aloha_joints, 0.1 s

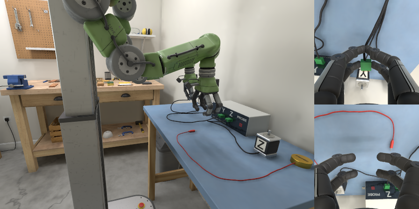R joints -9 -54 74 87 134 128 53, 354 -155 136, 8 1 -100, -1 100 1, 37, tips 18 -27 131, 18 26 131, -18 26 131, -18 -26 131. L joints -4 -5 21 102 127 138 47, 471 171 117, 16 0 -99, -10 99 -2, 0, tips 19 1 146, 18 -7 147, -18 -17 145, -18 15 145. Torso joints 841. Base. Camera -14 -683 350, 28 92 -29, 96 -29 2
[-0.072, -0.096, 0.364, 1.776, 2.217, 2.408, 0.828, 0.00, 0.019, 0.001, 0.146, 0.018, -0.007, 0.147, -0.018, -0.017, 0.145, -0.018, 0.015, 0.145, -0.153, -0.945, 1.286, 1.523, 2.343, 2.238, 0.918, 0.29, 0.018, -0.027, 0.131, 0.018, 0.026, 0.131, -0.018, 0.026, 0.131, -0.018, -0.026, 0.131, 0.841, 0.000, 0.000, 0.000]

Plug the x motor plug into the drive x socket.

[-0.202, -0.015, 0.335, 1.701, 2.232, 2.398, 0.925, 0.00, 0.019, -0.041, 0.105, 0.018, 0.049, 0.084, -0.018, 0.040, 0.092, -0.018, -0.040, 0.093, -0.152, -0.942, 1.286, 1.520, 2.344, 2.238, 0.917, 0.30, 0.018, -0.027, 0.130, 0.018, 0.026, 0.131, -0.018, 0.027, 0.131, -0.018, -0.027, 0.131, 0.841, 0.000, 0.000, 0.000]
